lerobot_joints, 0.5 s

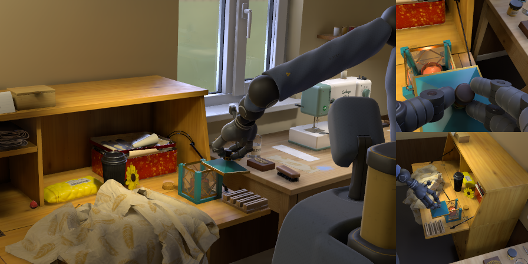R joints 155 17 -119 126 -68 7 -70, 679 -52 182, 67 -15 -73, -18 -98 4, 14, tips 0 -19 175, 15 19 177, -15 16 176. Torso joints 286. Base. Camera -824 900 740, 84 -47 -27, -48 -88 3
{"j1.pos": 155.3, "j2.pos": 17.0, "j3.pos": -119.4, "j4.pos": 126.3, "j5.pos": -68.1, "j6.pos": 7.1, "j7.pos": -69.7, "grip.pos": 9, "thumb_x.pos": 0.0, "thumb_y.pos": -18.5, "thumb_z.pos": 175.4, "index_x.pos": 15.2, "index_y.pos": 19.1, "index_z.pos": 177.5, "middle_x.pos": -15.2, "middle_y.pos": 16.0, "middle_z.pos": 176.5, "t1.pos": 285.9, "forward.pos": 0.0, "left.pos": 0.0, "turn_left.pos": 0.0}

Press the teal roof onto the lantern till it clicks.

{"j1.pos": 152.5, "j2.pos": 11.8, "j3.pos": -121.5, "j4.pos": 118.8, "j5.pos": -68.6, "j6.pos": 7.2, "j7.pos": -73.9, "grip.pos": 0, "thumb_x.pos": 0.0, "thumb_y.pos": 6.1, "thumb_z.pos": 164.0, "index_x.pos": 15.2, "index_y.pos": -6.9, "index_z.pos": 165.5, "middle_x.pos": -15.2, "middle_y.pos": 3.2, "middle_z.pos": 171.9, "t1.pos": 285.8, "forward.pos": 0.0, "left.pos": -0.1, "turn_left.pos": 0.0}
